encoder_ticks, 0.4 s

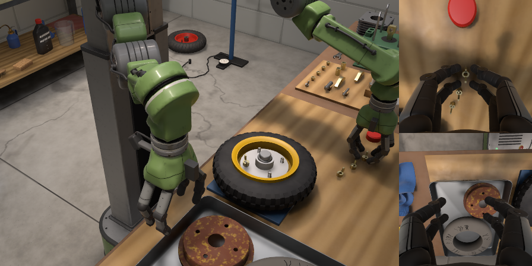R joints 38 -4 58 62 111 159 -17, 426 -465 978, 0 1 -100, 1 100 1, 72, tips 19 -44 147, 18 44 147, -18 44 147, -18 -44 147. L joints -12 44 14 21 29 -94 -139, 640 81 834, -1 0 -100, 100 1 -1, 16, tips 18 16 147, 18 -16 147, -18 -16 147, -18 16 147. Torso joints 777. Base. Camera 770 -876 1566, -45 65 -61, 82 57 0
2482,2002,2712,2755,3313,3853,1857,72,19,-44,147,18,44,147,-18,44,147,-18,-44,147,1916,2546,2206,2289,2372,974,462,16,18,16,147,18,-16,147,-18,-16,147,-18,16,147,777,0,0,2048

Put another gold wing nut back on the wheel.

2482,2002,2712,2755,3313,3853,1857,72,19,-43,147,18,44,147,-18,44,147,-18,-43,147,1916,2546,2206,2289,2372,974,462,2,18,8,147,18,-8,147,-18,-6,147,-18,7,147,777,0,0,2048
